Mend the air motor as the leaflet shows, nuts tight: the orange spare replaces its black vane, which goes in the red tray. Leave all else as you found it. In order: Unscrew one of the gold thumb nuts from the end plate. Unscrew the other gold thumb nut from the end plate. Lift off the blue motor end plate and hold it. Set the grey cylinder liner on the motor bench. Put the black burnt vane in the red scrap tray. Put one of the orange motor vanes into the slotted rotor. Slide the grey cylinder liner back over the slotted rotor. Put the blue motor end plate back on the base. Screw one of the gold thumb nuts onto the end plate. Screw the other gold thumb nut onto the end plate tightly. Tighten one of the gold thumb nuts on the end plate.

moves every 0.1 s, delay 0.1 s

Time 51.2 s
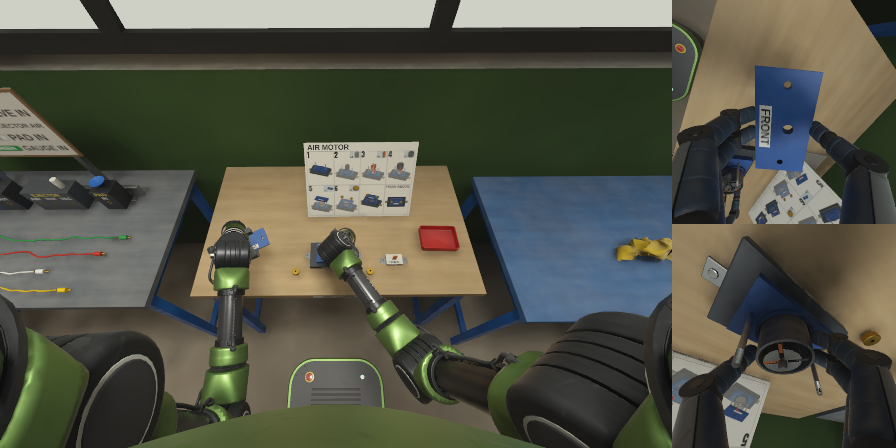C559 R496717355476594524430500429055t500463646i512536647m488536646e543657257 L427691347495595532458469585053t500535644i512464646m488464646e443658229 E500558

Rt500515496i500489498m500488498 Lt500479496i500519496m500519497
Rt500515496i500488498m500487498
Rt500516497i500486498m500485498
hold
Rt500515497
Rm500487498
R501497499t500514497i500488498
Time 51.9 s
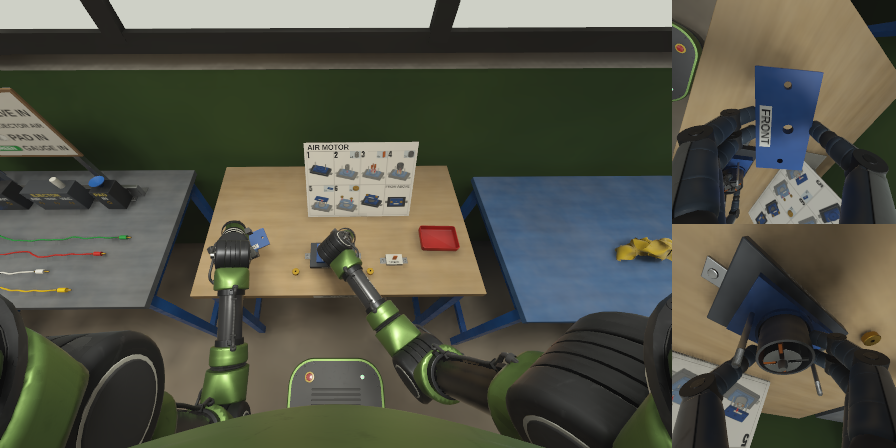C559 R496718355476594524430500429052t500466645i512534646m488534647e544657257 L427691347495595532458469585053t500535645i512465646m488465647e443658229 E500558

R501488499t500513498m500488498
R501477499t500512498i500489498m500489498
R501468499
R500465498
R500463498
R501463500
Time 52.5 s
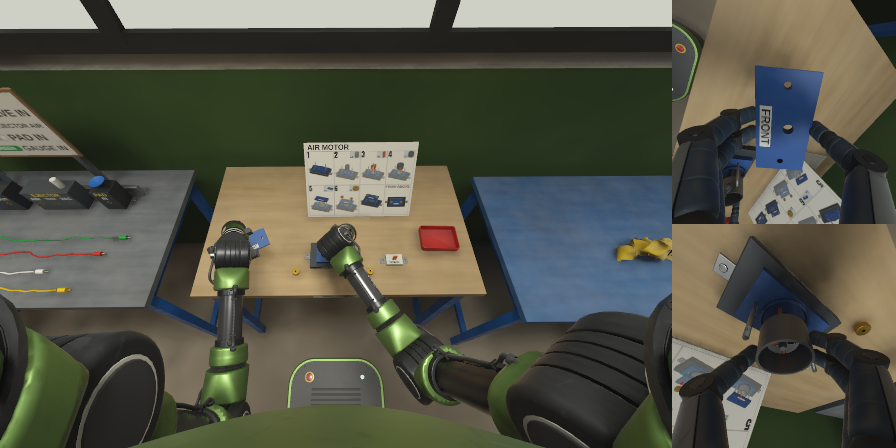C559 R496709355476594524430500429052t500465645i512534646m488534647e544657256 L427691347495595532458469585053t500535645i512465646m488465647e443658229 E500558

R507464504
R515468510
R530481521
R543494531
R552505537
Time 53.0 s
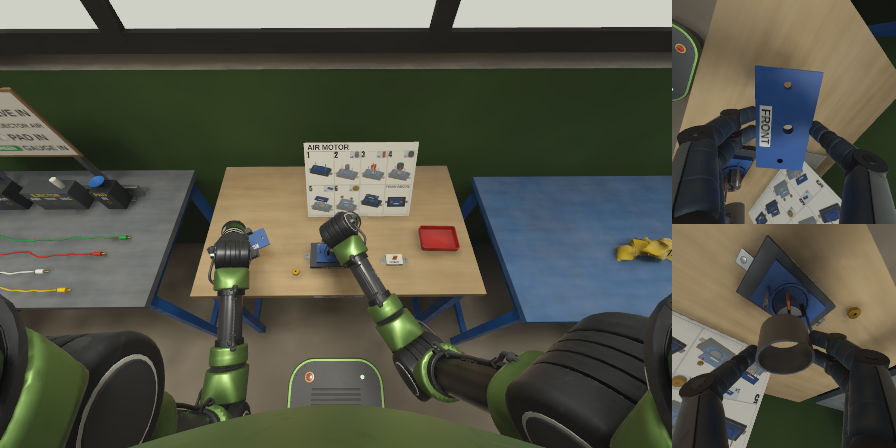C559 R500696358476594524430500429052t500465645i512534646m488534647e544657258 L427691347495595532458469585053t500535645i512465646m488465647e444658229 E500558

R556509540
R556510540501501500500
R554512539
R544519531
R532529521
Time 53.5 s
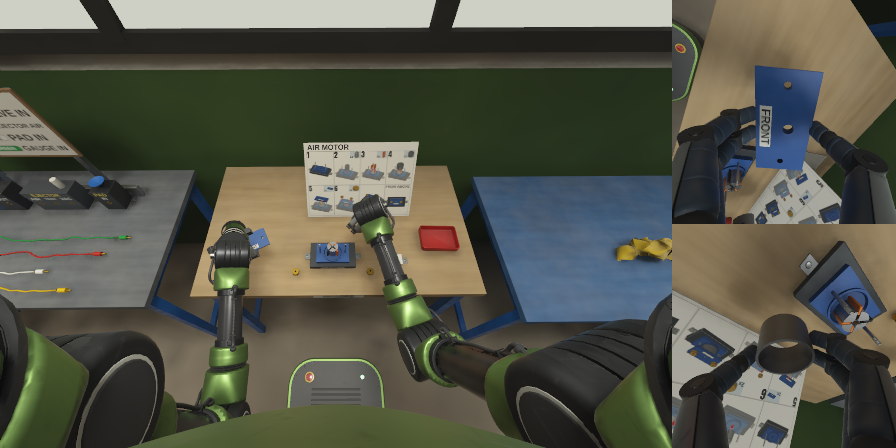C559 R521700374475594524430499429052t500465645i512534646m488534647e546655265 L427691347495595532458469585053t500535645i512465646m488465647e443658229 E500558

R517536511
R507539504
R502540500
R500539499
R500536498
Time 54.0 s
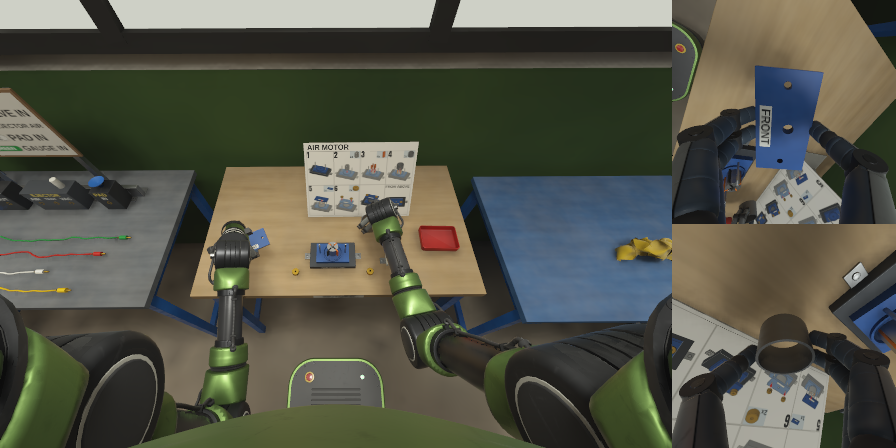C559 R529714380476594524430500429052t500465645i512534646m488534647e547654270 L427691347495595532458469585053t500535645i512465646m488465647e443658228 E500558

R500531498
R500521498
hold
hold
hold
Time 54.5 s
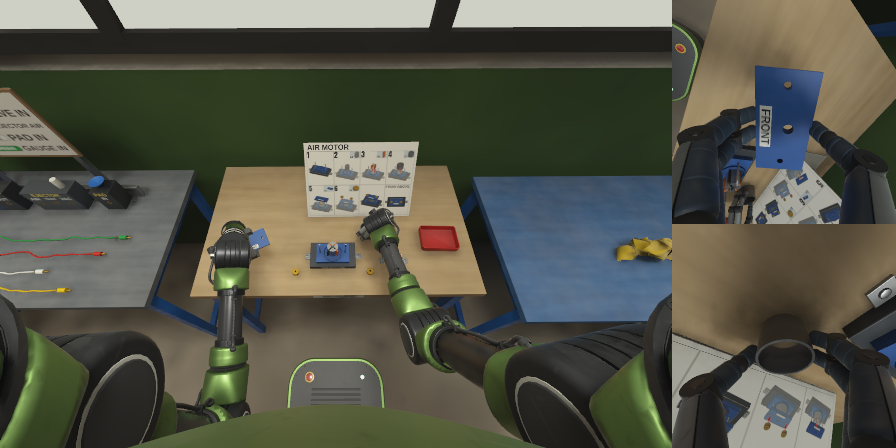C559 R529726380476594524429500429052t500465645i512534646m488534647e547654271 L427691347495595532458469585053t500535645i512465646m488465647e443658228 E500558

hold
R501500499t500506499i500495499m500494499
Rt500501500i500499500m500499500
Rt500499500i500502500m500502500
Rt500497500i500503500m500503500
Rt500496500i500504500m500504500
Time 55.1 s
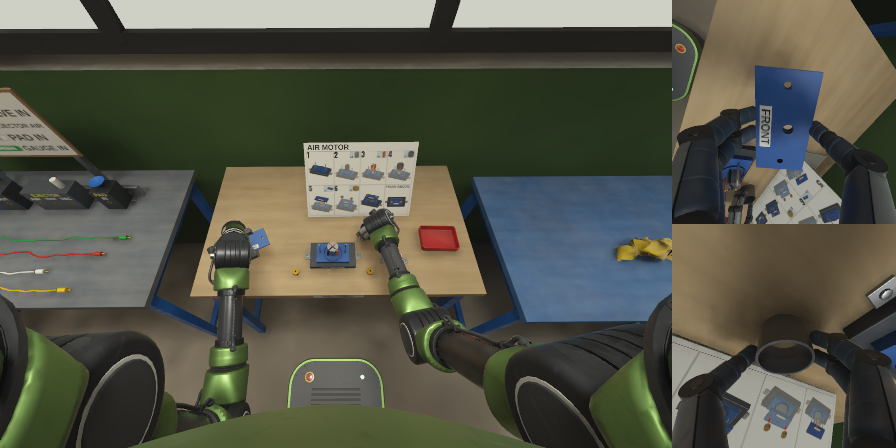C559 R529726380476594524429500429055t500464645i512536646m488536647e547654271 L427691347495595532458469585053t500535645i512465646m488465647e443658229 E500558

Rt500495500i500505500m500505500
R500499499
Ri500502500
Rm500501500
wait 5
R500493499
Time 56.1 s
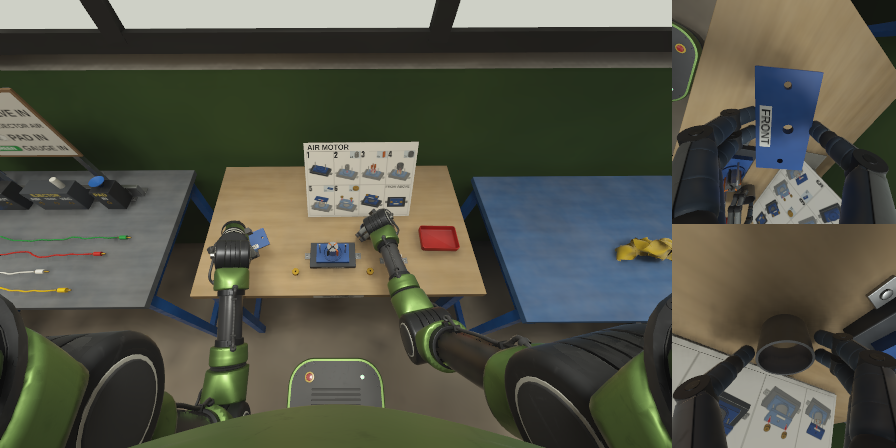C559 R529726380476594524429500429065t500458645i512541646m488541647e547654271 L427691347495595532458469585053t500535645i512465646m488465647e443658229 E500558

R500483499
R500473499
R500468498
R501471499
R500481499
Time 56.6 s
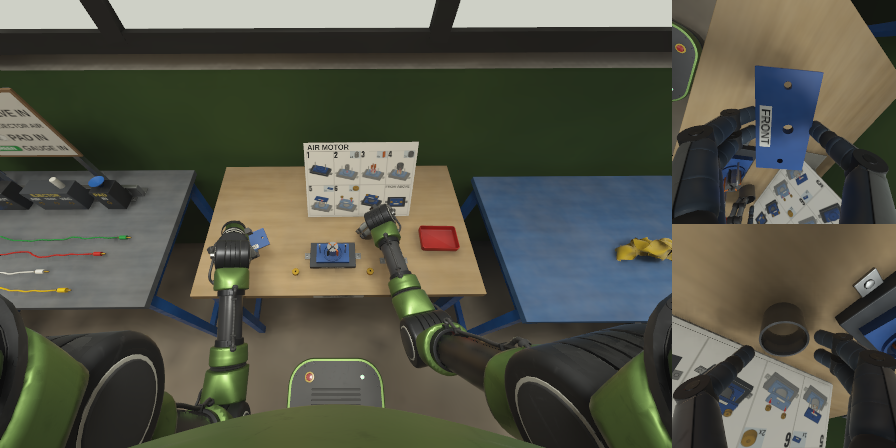C559 R529718380476594525429500429065t500458645i512541646m488541647e547654270 L427691347495595532458469585053t500535645i512465646m488465647e443658229 E500558

hold
hold
hold
R493496494500494497500t500504500i500496500m500496500
R484494488500489495500t500505500i500495500m500495500
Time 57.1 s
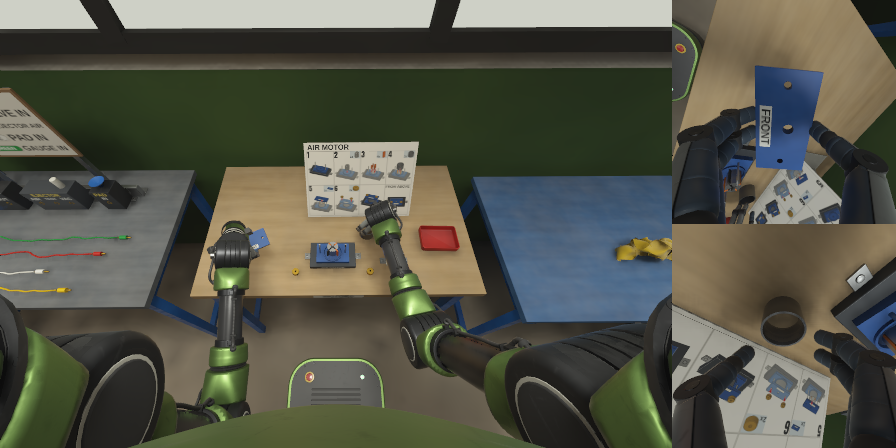C559 R529715380476594524429500429065t500458645i512541646m488541647e547654269 L427691347495595532458469585053t500535645i512465646m488465647e443658229 E500558

R476492482499485492500i500495500m500495500
R473491479499483492500t500505500i500495500m500495500
R472490479499482491500t500505500i500495500m500495500
R471490479499482492500t500505500i500495500m500495500
R471491479498482492500t500505500i500495500m500495500
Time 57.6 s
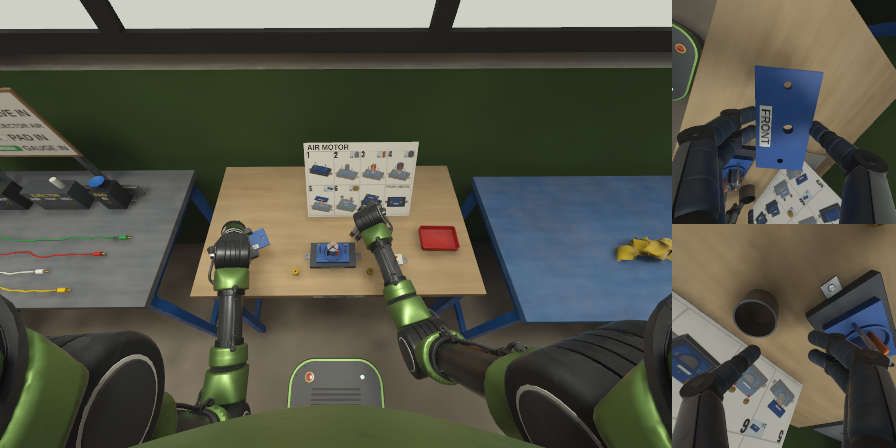C559 R519712373482597519447506415050t500466645i512533646m488534647e546655266 L427691347495595532458469585053t500535645i512465646m488465647e443658229 E500558

R472491479498482492500t500504500i500495500m500495500
R472491479498481493500t500504500i500495500m500495500
R472490479498481493500t500504500i500495500m500495500
R471490479497481493500t500504500i500495500m500495500
R471490479497481493500t500504500i500495500m500495500
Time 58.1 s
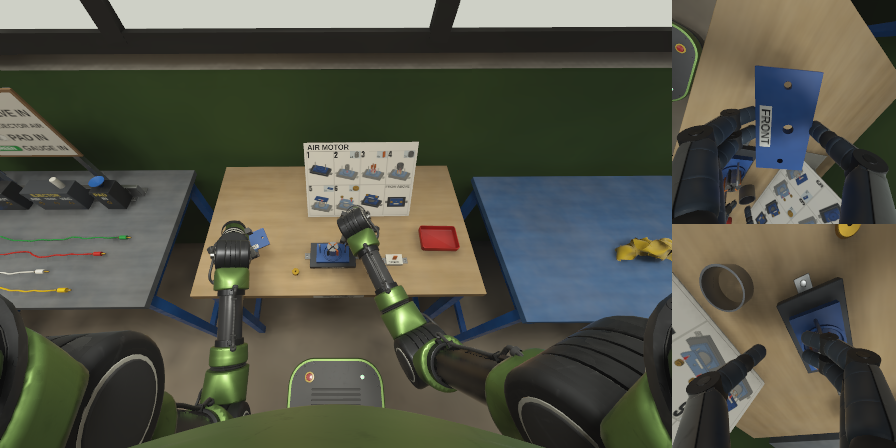C559 R508708365489599512472508404036t500472645i512525646m488527647e544656262 L427691347495595532458469585053t500535645i512465646m488465647e443658229 E500558

R470491478496481494500t500504500i500498501m500495500
R470492478496481494500t500504501i500499502m500495500
R471491478496481495500t500504500i500497501m500495500
R472492479496482495500t500505500i500495500m500495500
R474498480496483495500t500505500i500495500m500495500
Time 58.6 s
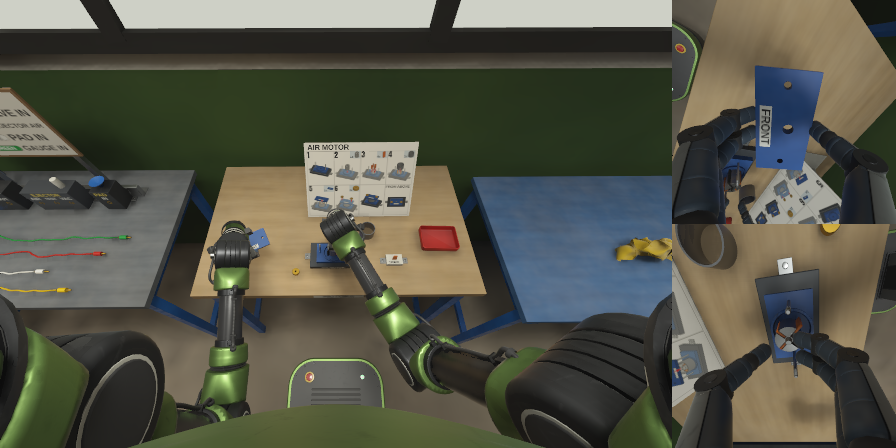C559 R496705356496600505499505400023t500478646i512518647m488519647e542656261 L427691347495595532458469585053t500535645i512465646m488465647e444658229 E500558

R477505483496485496500t500505500i500495500m500495500
R484514488497489497500t500505500i500495500m500495500
R492520493t500505500i500496500m500495500
R497517496t500505500i500497500m500495500
R500510498t500501500i500499500m500499500
